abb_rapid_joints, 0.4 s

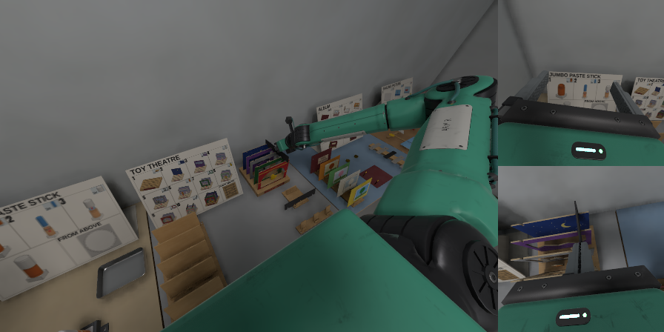R joints -57 109 26 107 -135 27 66, 611 -493 190, 65 -1 -76, -1 -100 1, 2. L joints 13 36 49 132 -116 91 -8, 468 516 483, 95 -11 -29, -13 -99 -5, 110. Torso joints 736. Base. Head -30 46. Camera 124 -41 729, 60 -35 -72, -50 -86 0
T_ROB_R: MoveAbsJ [-57.3,108.9,26.2,106.8,-135.4,27.1,66.4], vmax, fine, tool0;
T_ROB_R: g_MoveTo 2.1;
T_ROB_L: MoveAbsJ [12.8,36.3,49.3,131.8,-115.6,90.8,-8.4], vmax, fine, tool0;
T_ROB_L: g_MoveTo 110.0;
Set_torso [736.5];
Set_base [0.0,0.0,0.0];
Set_head [-30.2,45.8];

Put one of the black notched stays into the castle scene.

T_ROB_R: MoveAbsJ [-61.9,106.5,29.9,107.5,-146.7,26.7,74.2], vmax, fine, tool0;
T_ROB_R: g_MoveTo 0.0;
T_ROB_L: MoveAbsJ [12.8,36.3,49.3,131.7,-115.7,90.8,-8.4], vmax, fine, tool0;
Set_base [-0.1,0.0,0.0];
